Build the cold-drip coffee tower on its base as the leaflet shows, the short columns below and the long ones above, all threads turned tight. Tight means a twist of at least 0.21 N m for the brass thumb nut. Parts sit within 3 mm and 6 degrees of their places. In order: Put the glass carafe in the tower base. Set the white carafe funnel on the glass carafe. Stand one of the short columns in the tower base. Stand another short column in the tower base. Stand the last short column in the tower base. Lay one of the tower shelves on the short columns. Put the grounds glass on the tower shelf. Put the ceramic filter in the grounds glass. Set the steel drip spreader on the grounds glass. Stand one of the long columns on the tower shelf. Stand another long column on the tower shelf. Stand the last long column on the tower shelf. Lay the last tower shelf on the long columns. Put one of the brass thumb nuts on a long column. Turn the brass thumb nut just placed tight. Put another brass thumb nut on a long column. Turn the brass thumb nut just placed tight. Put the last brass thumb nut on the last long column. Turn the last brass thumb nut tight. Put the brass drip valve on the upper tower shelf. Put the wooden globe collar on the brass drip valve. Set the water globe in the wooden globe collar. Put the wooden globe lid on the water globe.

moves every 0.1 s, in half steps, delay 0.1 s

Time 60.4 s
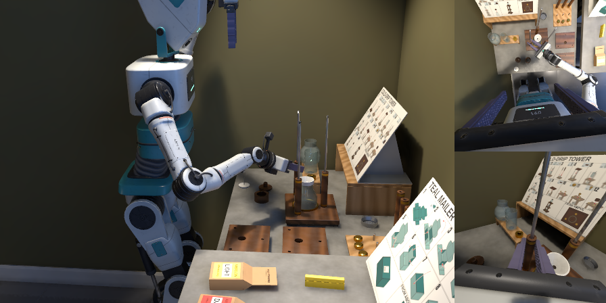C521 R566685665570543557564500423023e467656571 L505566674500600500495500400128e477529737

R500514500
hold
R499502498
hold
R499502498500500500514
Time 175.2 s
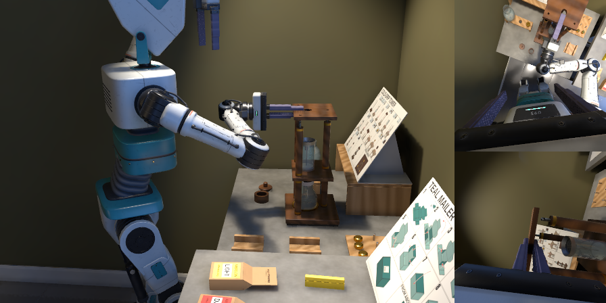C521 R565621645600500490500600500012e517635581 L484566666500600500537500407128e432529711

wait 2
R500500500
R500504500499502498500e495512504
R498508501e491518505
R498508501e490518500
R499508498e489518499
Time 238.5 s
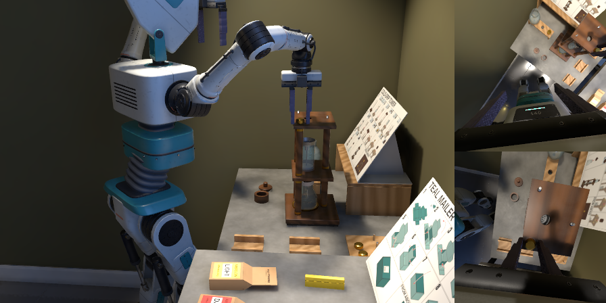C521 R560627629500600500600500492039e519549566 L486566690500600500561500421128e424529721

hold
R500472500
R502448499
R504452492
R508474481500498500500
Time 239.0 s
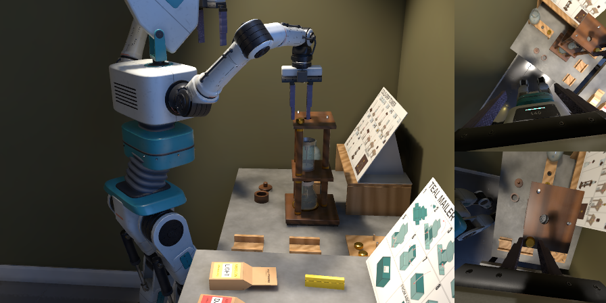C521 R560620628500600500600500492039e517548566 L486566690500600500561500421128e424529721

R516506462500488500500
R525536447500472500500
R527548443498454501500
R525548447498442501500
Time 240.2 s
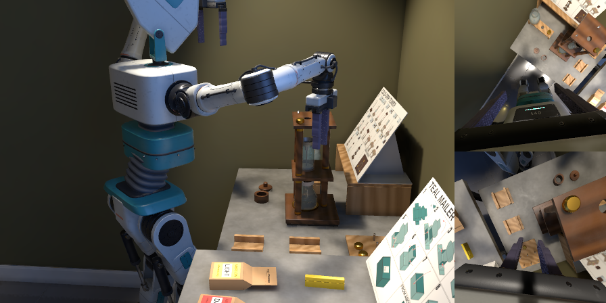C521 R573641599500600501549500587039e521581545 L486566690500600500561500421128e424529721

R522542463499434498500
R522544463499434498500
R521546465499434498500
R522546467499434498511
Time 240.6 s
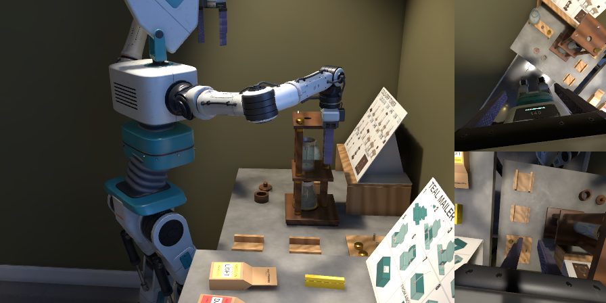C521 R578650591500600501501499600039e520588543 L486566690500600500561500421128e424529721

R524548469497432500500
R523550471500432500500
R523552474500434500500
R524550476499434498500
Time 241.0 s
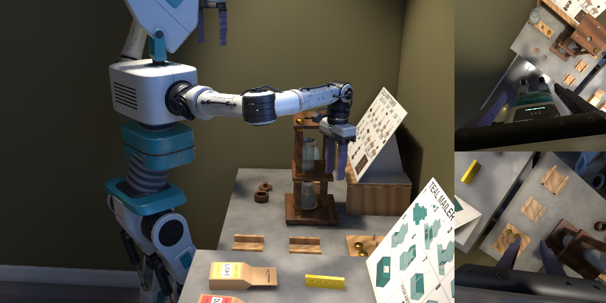C521 R583661585499600501452499588050e521591543 L486566690500600500561500421128e424529721

R524552481499434498500
R524552481499434498500
R525554483499434498500
R524556486499434498500
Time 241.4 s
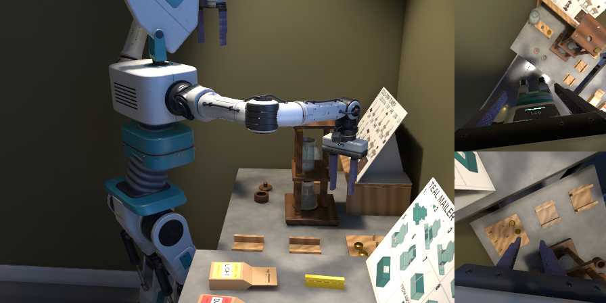C521 R588673580500600500416500554050e523599544 L486566690500600500561500421128e424529721

R525556490500432500500
R525556493500432500500
R525556493500434497500
R527558492500436497500
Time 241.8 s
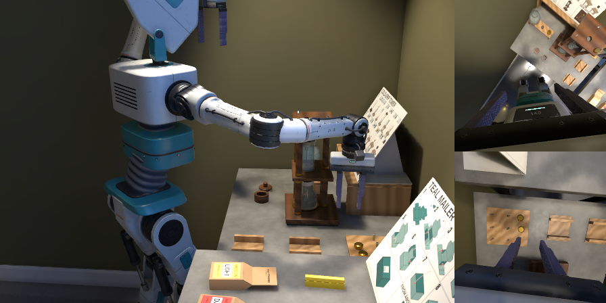C521 R593685578499600500400499506050e526610548 L486566690500600500561500421128e424529721

R529564492499440498500
R531570494499448498500
R526562495499466498500
R521546494499484498500
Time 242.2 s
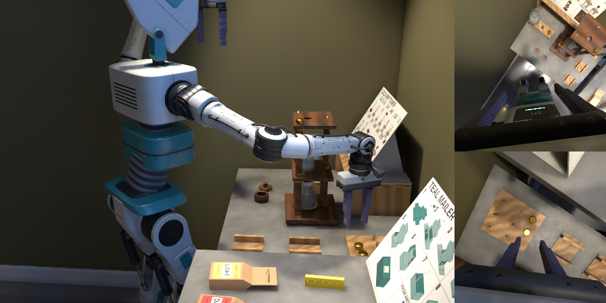C521 R599699577499600501406499465050e529622555 L486566690500600500561500421128e424529721

R512526496499494498500
hold
hold
hold
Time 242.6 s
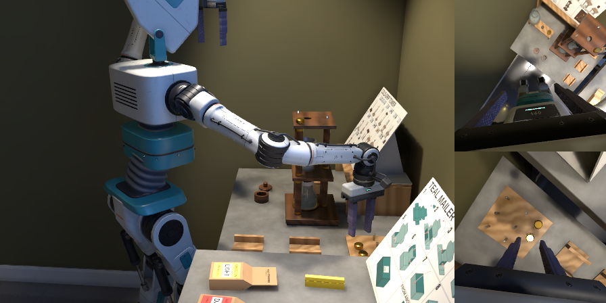C521 R602704576500600500408500461050e530624557 L486566690500600500561500421128e424529721

hold
hold
hold
R500518500
R501536502
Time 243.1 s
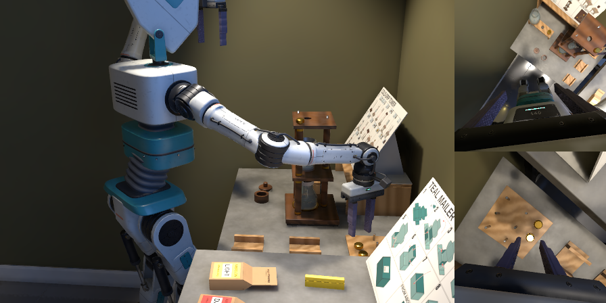C521 R602705576500600500408500461050e530625558 L486566690500600500561500421128e424529721

R501544502
R502542499
R500540500
R500534500
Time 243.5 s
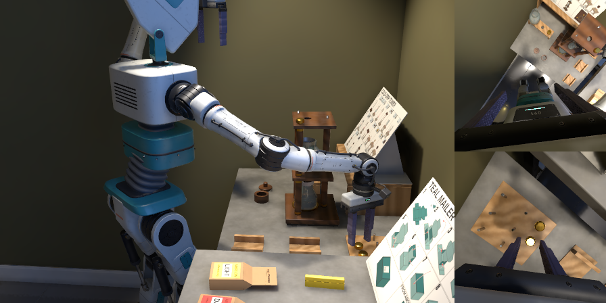C521 R602715576500600500408500461050e531629561 L486566690500600500561500421128e424529721

R501520502
hold
R500500500
R500500500500500500469
hold
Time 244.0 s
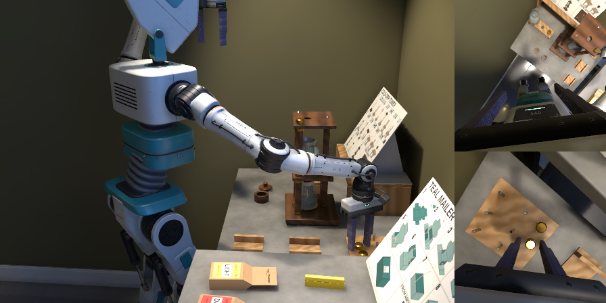C521 R602717576500600500408500461050e531630562 L486566690500600500561500421128e424529721

hold
hold
hold
hold
hold
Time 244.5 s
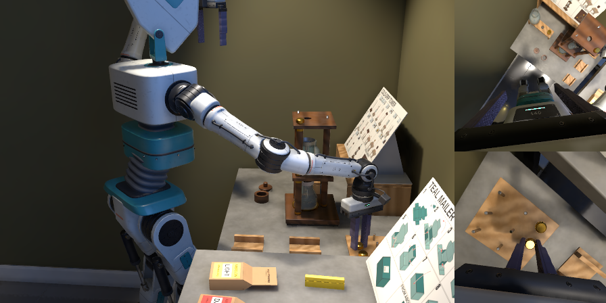C521 R602717576500600500408500461027e531630562 L486566690500600500561500421128e424529721

hold
R500500500500500500492
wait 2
R500470503
R500436510
R501410527500492500500
R499398547500480500500
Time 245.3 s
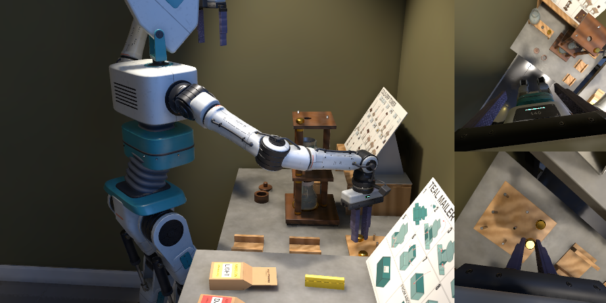C521 R602706579500600500409500459027e531626559 L486566690500600500561500421128e424529721

R499392557500466500500
R499394557501456502500
R501398556501452502500
R499400557500450500500
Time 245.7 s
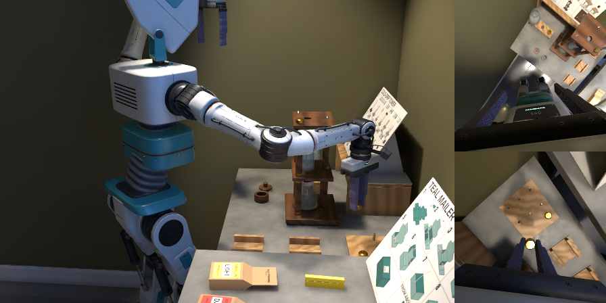C521 R602682591500600500425500434027e534620560 L486566690500600500561500421128e424529721

R500400558500448500500
R500400558500450500500
R499400557501450502500e532474544
R499400557501450502500e532454541
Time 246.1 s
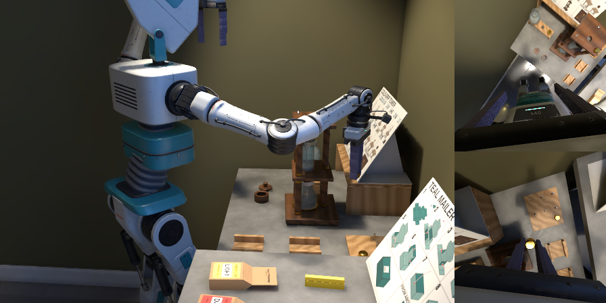C521 R602660604500600500456500410027e540616568 L486566690500600500561500421128e424529720

R502398557500450500500e528440539
R500398558500450500500e528430542
R499400560500450500500e523426543
R497400558500450500500e515418542 Le498500501
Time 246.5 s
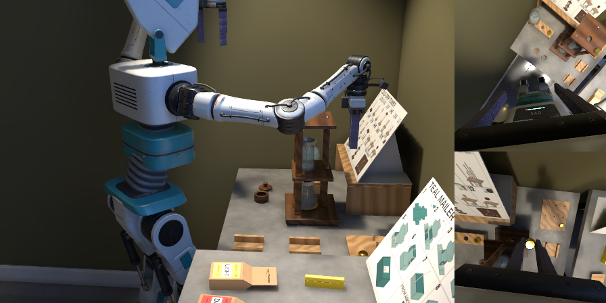C521 R602638616500600500493500400027e546601577 L486566690500600500561500421128e424529720

R491402563502450499500e509410541
R484408566502450499500e502414542
R469426570502456499500e499432534
R456450570502464499500e496452524
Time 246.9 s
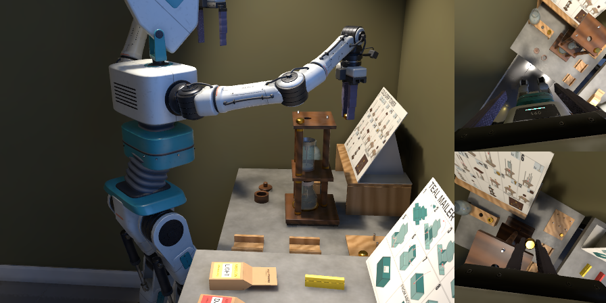C521 R598619631500600500529500404027e547584586 L486566690500600500561500421128e424529721

R445480563500476500500e493470508
R444504552500488500500e495482497
R459522535e497492490
R476530519e500504490
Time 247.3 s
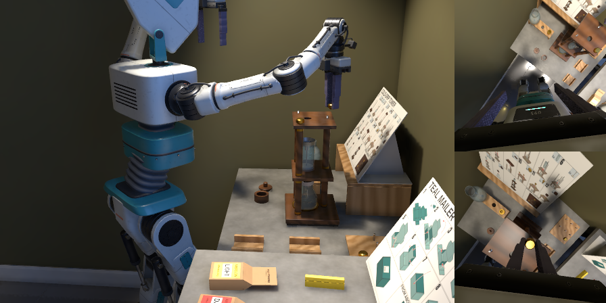C521 R587619642501600499541499409027e545579586 L486566690500600500561500421128e424529721

R491522507501500502500e501506494
hold
hold
hold
hold
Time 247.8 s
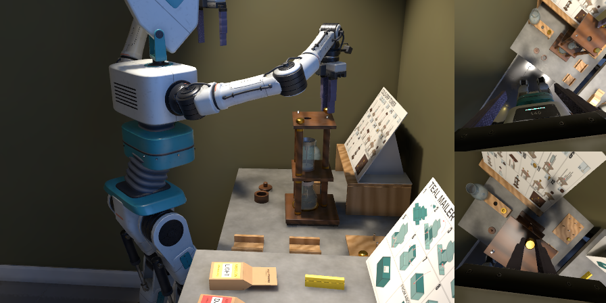C521 R586621643501600500541500409027e546580585 L486566690500600500561500421128e424529721

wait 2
R500502500
R502504499501500502500
R500506497
R499508498
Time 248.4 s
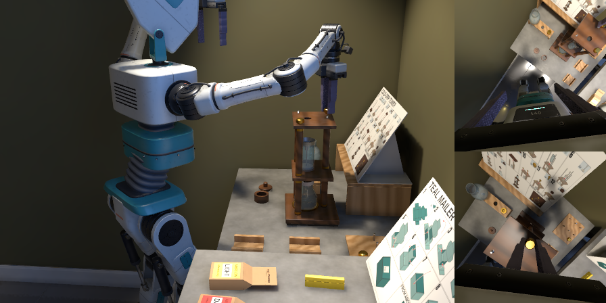C521 R586622643500600500541500409027e546580585 L486566690500600500561500421128e424529721

R500510500
R500510500
R500510500
R500510500
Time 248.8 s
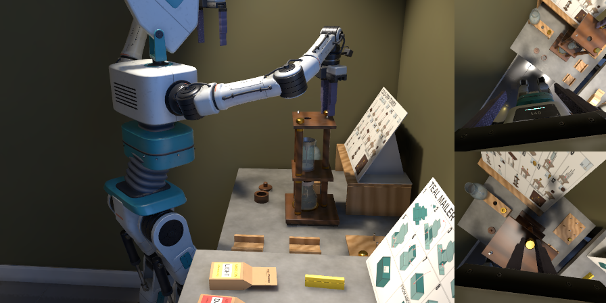C521 R586624643500600501541501409027e546581584 L486566690500600500561500421128e424529721

R500508500498500501500
hold
hold
R502504499500548500500
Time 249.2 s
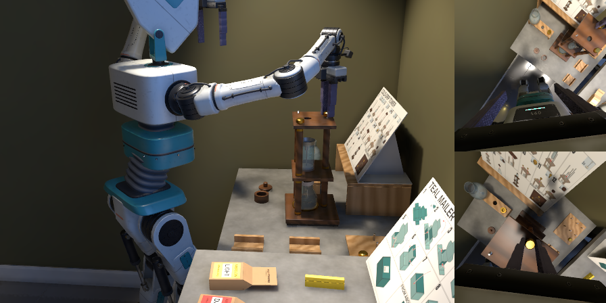C521 R586625643500600500541500409027e546582584 L486566690500600500561500421128e424529721

R500504500500596500500
R500504500500616500500e499494498
R500504500500616500500
R500504500498616501500
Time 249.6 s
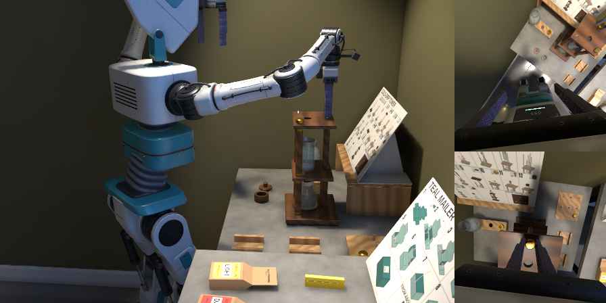C521 R586625643500600500465501406027e546581584 L486566690500600500561500421128e424529721

R500504500498618501500e497494500
R500504500500618500500
R500504500500616500500
R500504500500616500500
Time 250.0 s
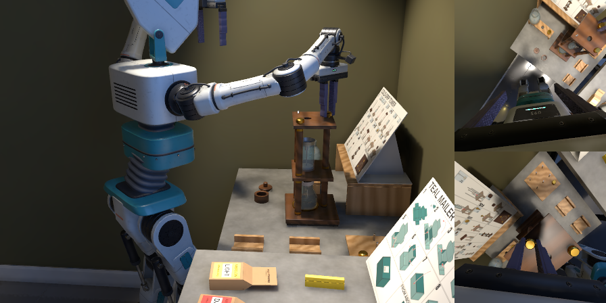C521 R586625643500600500406500467027e545580584 L486566690500600500561500421128e424529720

R500504500500618500500e499494498
R500504500501618502500
R501504502501616502500
R501504502500616500500e498496501
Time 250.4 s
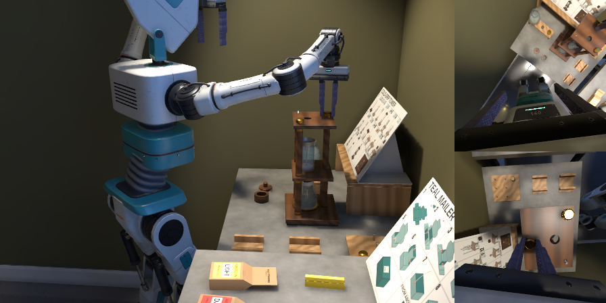C521 R586625643501600500414500551027e545580584 L485566690500600500561500421128e424529721

R501504502500618500500
R503504500501618502500
R503504500501616502500e500492503
R503504500500616500500
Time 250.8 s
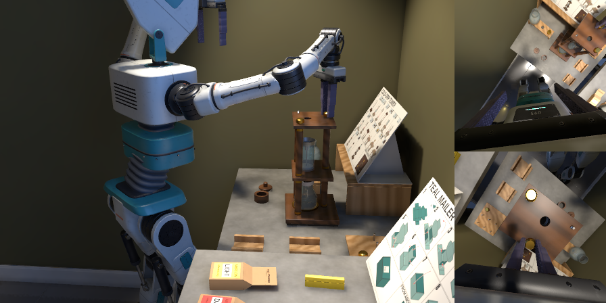C521 R586625643500600500484500599027e545578584 L485566690500600500561500421128e424529720

R503504500500618500500
R502504499500618500500
R502504499500616500500e496494495
R502504499500616500500
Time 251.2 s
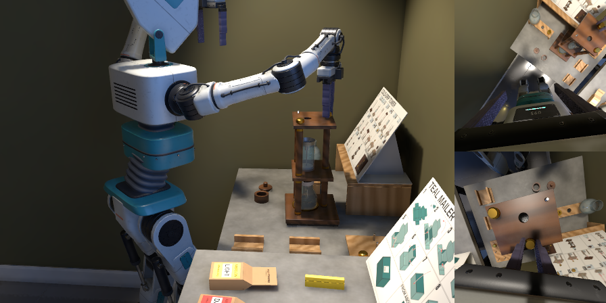C521 R586625643500600500565500576027e544577584 L486566690500600500561500421128e424529720

R502504499500618500500
R502504499500618500500e498494497
R502504499500608500512
R502504499500568500500
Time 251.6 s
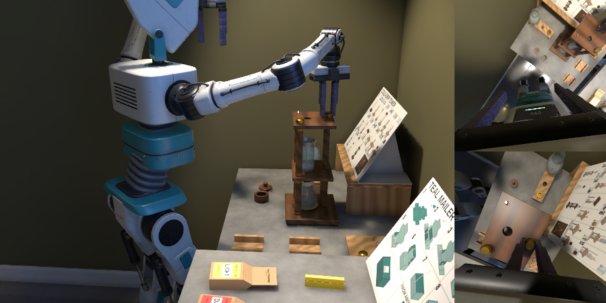C521 R586625643500600500600500501027e544576584 L485566690500600500561500421128e424529721

R502504499500526500500
hold
hold
hold
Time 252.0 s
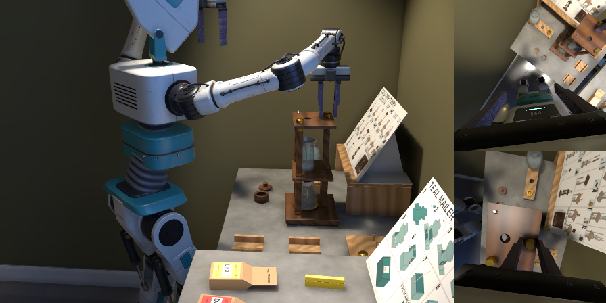C521 R586626643500600500599500489039e544576583 L486566690500600500561500421128e424529721

R500500500500492500500
R500500500500452500500
R500500500500410500500e500502500
R500500500500390500500
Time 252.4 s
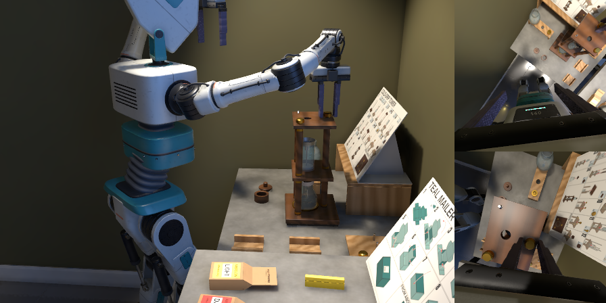C521 R586626643500600500597500524039e544577583 L486566690500600500561500421128e424529721

R501498502500388500500
R501500502500388500500e500502500
R498500501500386500500
R498500501500386500500
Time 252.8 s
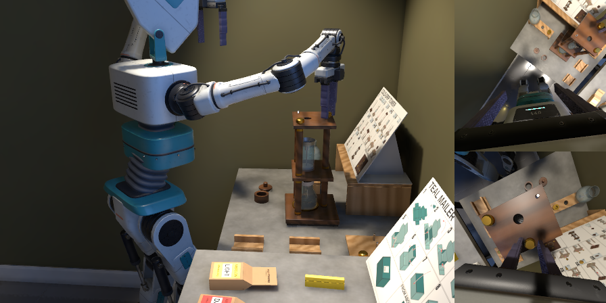C521 R586626643500600500546500589039e544577584 L486566690500600500561500421128e424529721

R500500500500388500500
R500500500500388500500e500502500
R500500500500388500500
R500500500500386500500
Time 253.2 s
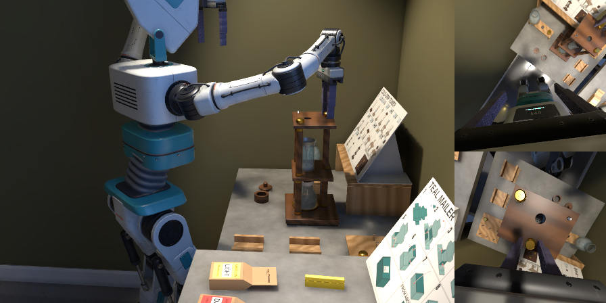C521 R586626643500600500464500593039e545579584 L486566690500600500561500421128e424529720

R500500500499386498500e500500500
R500500500499388498500
R498500501500388500500
R499502498500388500500
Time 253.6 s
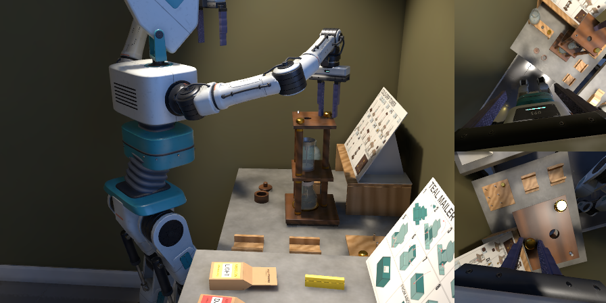C521 R586626643500600500406500534039e545580584 L486566690500600500561500421128e424529720

R500500497500388500500e500502497
R500500500500386500500
R500498503500386500500
R500500500500388500500e500502500
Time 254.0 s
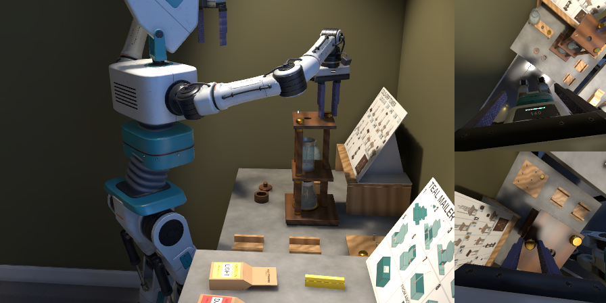C521 R586626643500600500413500451039e546581584 L486566690500600500561500421128e424529721

R502500499500396500477
R500500500500434500500
R500502500500476500500
hold
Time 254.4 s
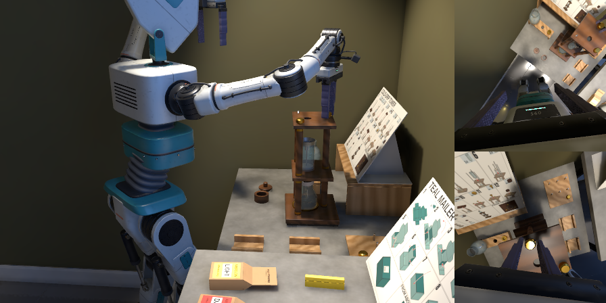C521 R586626643499600500447500415027e546581584 L486566690500600500561500421128e424529721

R500500500
hold
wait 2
R500500500500548500500
R500500500500594500500e496496495
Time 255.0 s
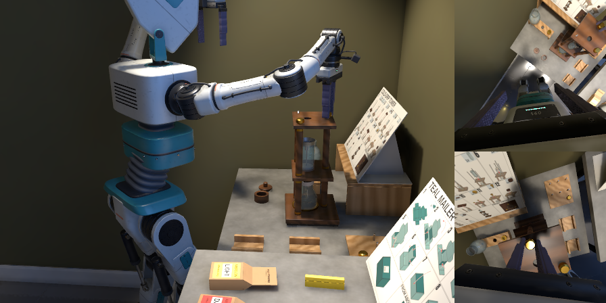C521 R586626643499600500436500423027e546581584 L486566690500600500561500421128e424529721

R500500500500610500500
R500500500500612500500
R500500500500614500500e499494498
R500500500500614500500
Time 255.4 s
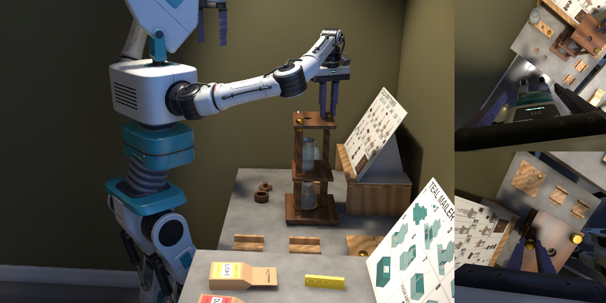C521 R586626643500600501400500497027e545580584 L486566690500600500561500421128e424529721

R501500502500614500500
R501500502500612500500e498494501
R501500502500612500500
R503500500500614500500
